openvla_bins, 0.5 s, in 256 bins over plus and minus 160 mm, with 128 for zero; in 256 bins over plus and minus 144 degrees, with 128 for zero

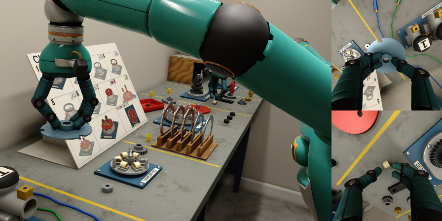R 231 -64 1492, -9 95 30, -42 -31 85, 21, tips 0 -20 145, 12 19 146, -12 19 146. L -187 20 620, -9 95 31, -85 8 -52, 19, tips 0 19 144, 12 -18 145, -12 -17 145. Base. Camera 406, 10 -95 -30

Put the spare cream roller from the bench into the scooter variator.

127 140 131 128 128 128 23 128 132 128 128 124 128 128 124 128 128 128 128 128 128 128 8 128 128 128 128 128 128 128 128 128 128 128 128
